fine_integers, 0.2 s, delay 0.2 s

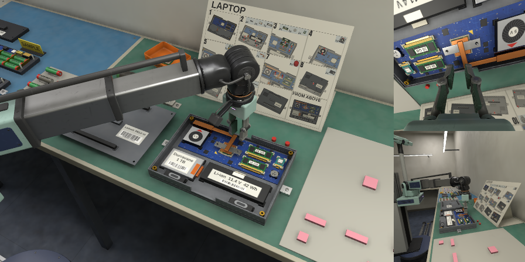R 581 -591 57, 0 0 -100, 24 97 0, 22. Base. Camera -59 -847 820, 58 35 -74, 46 -88 -6
58128,-59144,5684,-3805,-31173,-43,2212,0,0,0

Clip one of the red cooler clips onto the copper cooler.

61110,-63286,5874,-13443,-28388,-49,2612,4,-20,-1
